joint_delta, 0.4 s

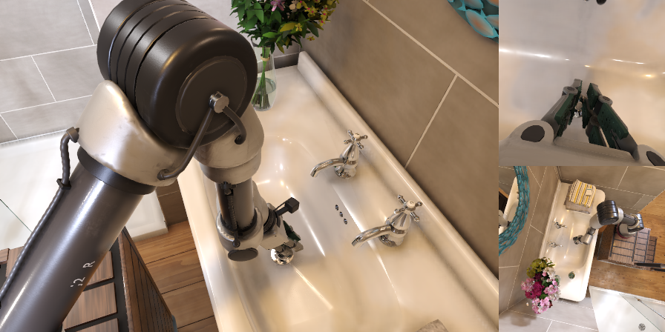R joints -22 40 136 -145 27 -5, 744 103 766, 50 -8 -86, -16 -99 0, 13. Camera 516 -232 1522, 22 61 -76, 94 -33 1

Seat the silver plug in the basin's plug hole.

R489558475470528543487
